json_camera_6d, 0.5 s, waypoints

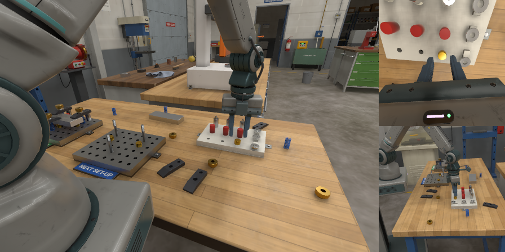R 156 21 584, 3 90 44, 98 7 -20, 32. Base. Camera 342, -3 -90 -44
{"arm": {"position": [0.156, 0.021, 0.584], "rotation": [0.212, -0.435, 0.875, 0.977, 0.071, -0.201], "gripper": 0.032}, "base": [0.000, 0.000, 0.000]}

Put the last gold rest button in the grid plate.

{"arm": {"position": [0.159, 0.046, 0.598], "rotation": [0.213, -0.438, 0.873, 0.977, 0.067, -0.204], "gripper": 0.032}, "base": [0.000, 0.000, 0.000]}
